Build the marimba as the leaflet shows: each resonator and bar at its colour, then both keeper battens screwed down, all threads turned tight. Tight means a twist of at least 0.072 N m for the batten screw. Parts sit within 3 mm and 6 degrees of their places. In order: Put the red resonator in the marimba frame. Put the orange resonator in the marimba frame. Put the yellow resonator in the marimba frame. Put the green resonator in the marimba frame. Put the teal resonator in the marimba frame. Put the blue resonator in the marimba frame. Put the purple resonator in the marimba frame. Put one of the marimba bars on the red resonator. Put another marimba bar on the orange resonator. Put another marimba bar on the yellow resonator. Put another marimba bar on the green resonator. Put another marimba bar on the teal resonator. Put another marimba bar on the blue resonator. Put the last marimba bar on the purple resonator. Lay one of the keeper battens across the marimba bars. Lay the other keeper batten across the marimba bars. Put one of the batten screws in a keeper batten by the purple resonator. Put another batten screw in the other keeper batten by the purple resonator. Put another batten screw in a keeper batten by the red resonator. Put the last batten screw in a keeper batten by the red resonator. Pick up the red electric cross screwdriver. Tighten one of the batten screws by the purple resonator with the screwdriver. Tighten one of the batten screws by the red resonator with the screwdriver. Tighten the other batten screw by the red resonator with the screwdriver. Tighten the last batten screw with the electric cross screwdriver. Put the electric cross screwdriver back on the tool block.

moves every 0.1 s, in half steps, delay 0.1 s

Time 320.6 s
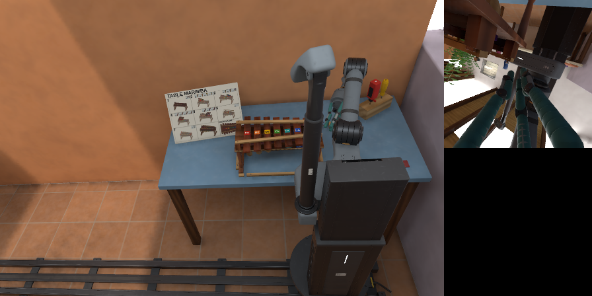C547 R587782516453525415545589501018e608721540

R521524516538450538500
R518528522534448539500
R517532527533446541500
R515534530533444541500
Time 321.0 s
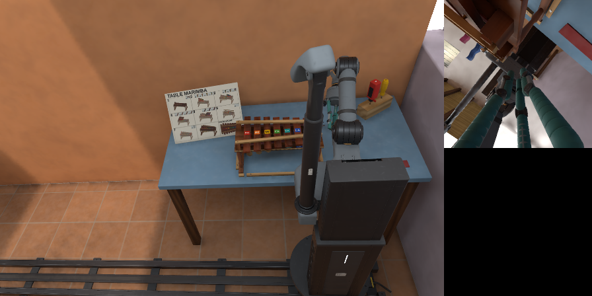C547 R591788520478541411510591539018e599720541

R510534534530442541500
R507536540527442541500
R507538546524440540500
R507538548524440540500
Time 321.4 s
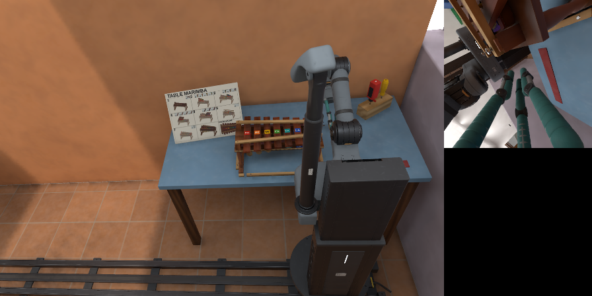C547 R594795528500556417463577552018e590719541

R505536550524438540500
R504536554521438540500
R502536558520436542500
R504536562518436540500
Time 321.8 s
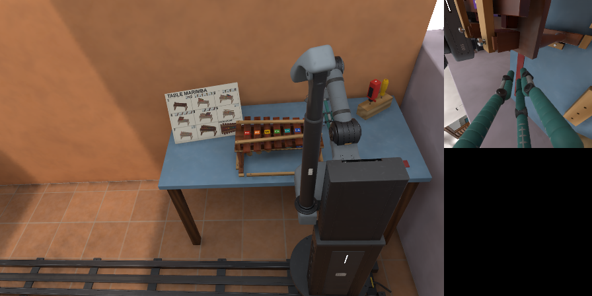C547 R595803539517572432422551535018e585717540

R505534564518434540500
R503534565517434542500
R502534567516434540500
R501534568517434539500
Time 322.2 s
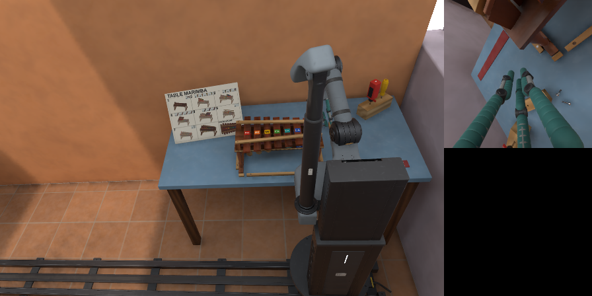C547 R596811553521585452403522495018e584715539

R498532568519432537500
R496532566519432537500
R495532565517432536500
R492532565519430535500
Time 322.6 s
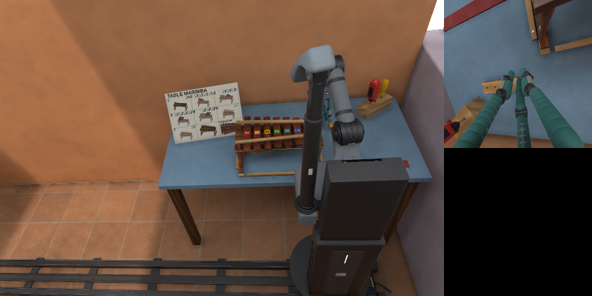C547 R596818567515595474415499448018e588715538

R491532563522430532500
R491528561522432529500
R494524555522436523500
R497526547522446518500
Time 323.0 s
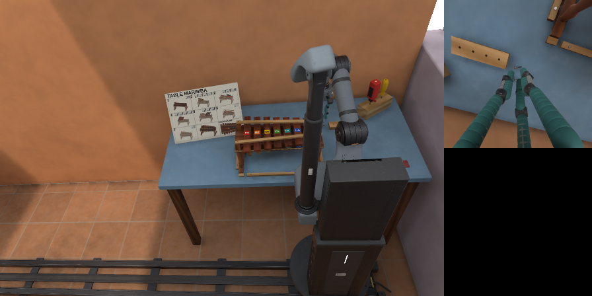C547 R595825581503600493453495412018e594717538

R497530535518458513500
R499532523512474507500
R501534510
R501528501501498501500
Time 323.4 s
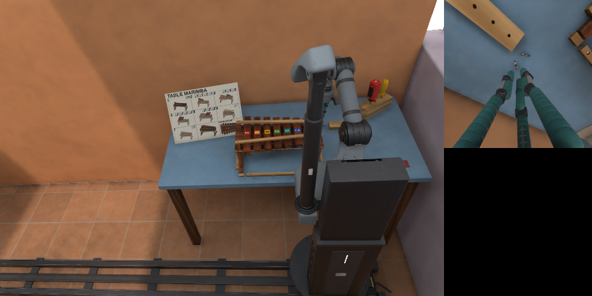C547 R594831587496600504479503402018e597720540

R501514499
hold
hold
hold
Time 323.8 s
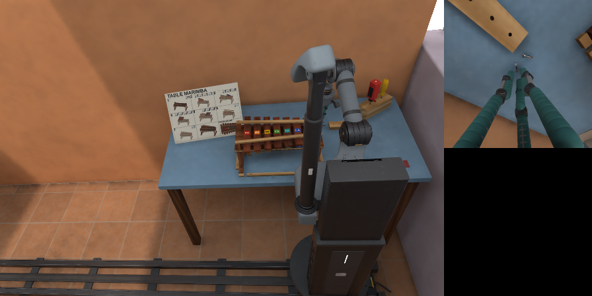C547 R595834587495600504479503402018e598721540

hold
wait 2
R499506501500492500500
R497514503500484500500
R499516501500486500500
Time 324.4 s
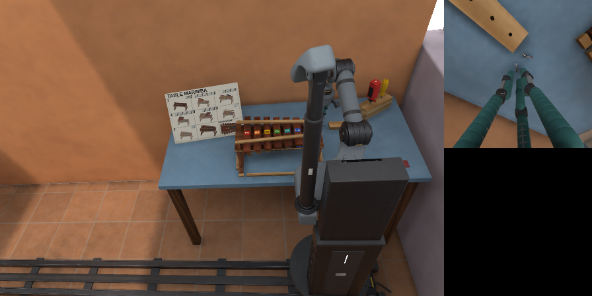C547 R594835588495600504483503402018e598723541

R500512500500492500500
R500506500
hold
hold
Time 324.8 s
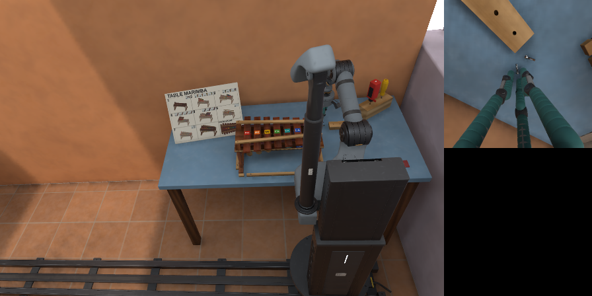C547 R594837588495600504488503401018e598724541

R499500499500500500490
hold
hold
hold
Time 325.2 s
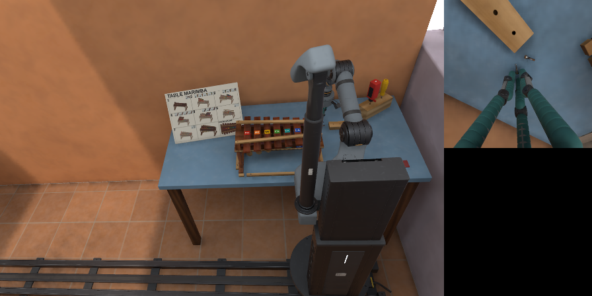C547 R594837588495600504488503401012e598724541

hold
R500500500500500500497
R500500500500500500497
R500500500500500500504
R500498500
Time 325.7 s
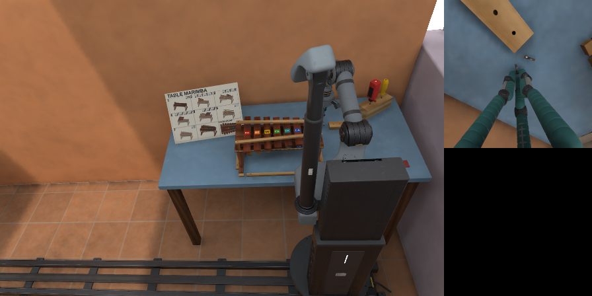C547 R594837588495600504488503401011e598724541

R497482500
R490464501500502497500
R462456500499512493500
R429458498499522487500
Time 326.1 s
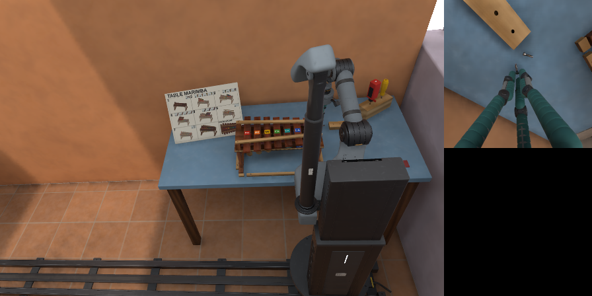C547 R591831588497600504484504401011e594720539

R402454498501530480500
R388448495505536476500
R383444492511538473500
R383444489516538474500
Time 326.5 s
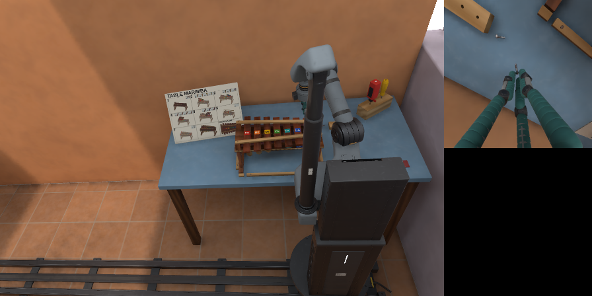C547 R568820587514599506461511408011e571714536

R384444485523538475500
R385442482528538477500
R385440476533536480500
R388440471537534481500
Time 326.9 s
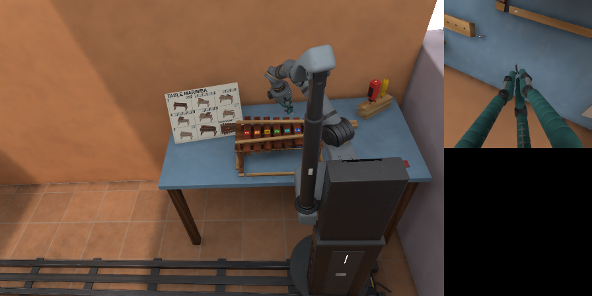C547 R544807584533593518442535427011e547711527

R389440467543534484500
R391438462546532487500
R392436458550530492500
R394436454554528493500
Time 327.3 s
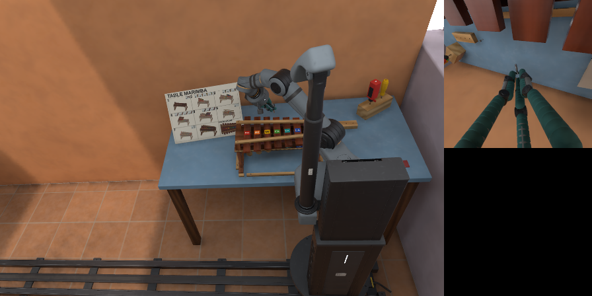C547 R520793577548580537432560459011e525712514

R397438448558524498500
R400442446562520499500
R410450445564518501500
R418456442564514501500e417552429
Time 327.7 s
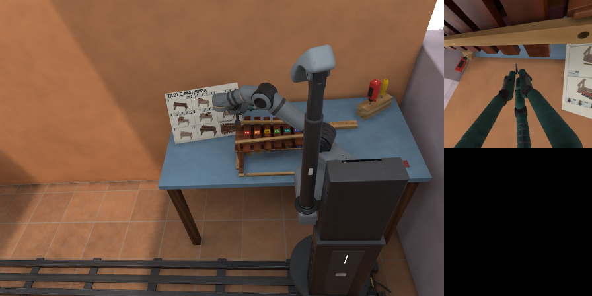C547 R498781566556557559429570500011e506717498

R430466442564510501500
R440474444564506501500
R445480444561500501500
R451488447555496500500
